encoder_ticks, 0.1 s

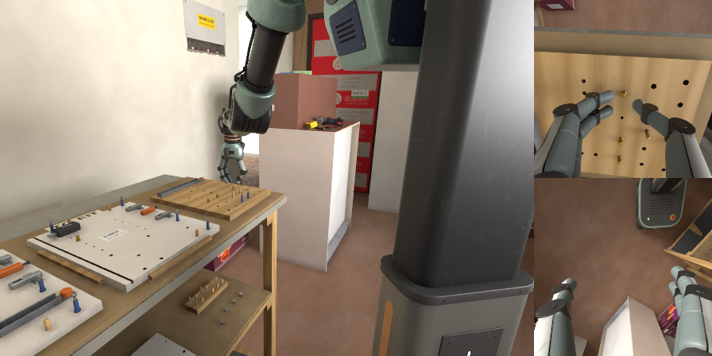R joints -16 87 130 78 -80 -50, 352 -380 279, 0 0 -100, 0 100 0, 126, tips 0 -75 146, 12 74 147, -12 74 147. L joints 30 9 58 8 -84 48, 591 323 70, 8 1 -100, -60 -80 -6, 25, tips 0 22 145, 12 -20 146, -12 -21 146. Torso joints 900. Base. Camera -464 361 393, 95 -15 -29, -16 -99 0
1870,3043,3524,2935,1142,1484,126,0,-75,146,12,74,147,-12,74,147,2393,2154,2708,2136,1096,2593,25,0,22,145,12,-20,146,-12,-21,146,900,0,0,2048

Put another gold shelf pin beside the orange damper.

1872,3040,3524,2934,1139,1484,126,0,-75,146,12,74,147,-12,74,147,2396,2152,2692,2134,1109,2592,21,0,19,145,12,-17,146,-12,-17,146,900,0,0,2048
